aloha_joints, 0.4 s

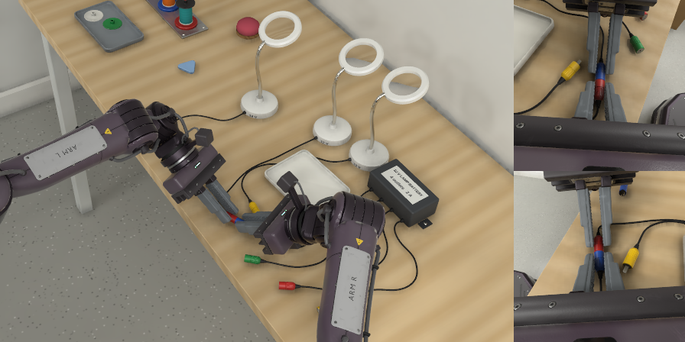R joints 73 44 -63 62 -70 31 -148, 641 -173 16, 18 81 -56, 98 -21 0, 13. L joints 92 -10 -118 21 -32 69 -120, 650 -132 15, -16 -75 -64, -98 21 0, 13. Torso joints 529. Camera -186 -461 1106, 64 21 -74, 36 -93 4
[1.602, -0.169, -2.062, 0.374, -0.561, 1.197, -2.100, 0.12, 1.271, 0.763, -1.098, 1.078, -1.214, 0.544, -2.580, 0.11, 0.529]

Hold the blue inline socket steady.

[1.611, -0.130, -2.059, 0.409, -0.573, 1.198, -2.122, 0.00, 1.272, 0.762, -1.098, 1.078, -1.214, 0.544, -2.580, 0.00, 0.529]
